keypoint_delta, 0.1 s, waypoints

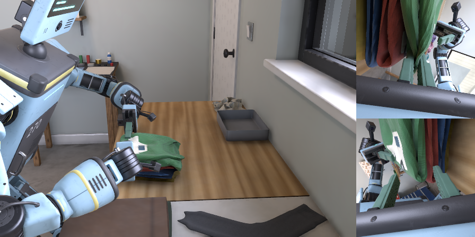R -165 507 964, -14 40 90, 6 91 -40, 60. L -180 503 1120, 3 34 -94, 2 -94 -34, 8. Base. Camera 602, 0 36 93, 100 0 0

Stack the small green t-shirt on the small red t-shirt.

R499499506500503499500502497 L500500500501504501501496498 B500500500
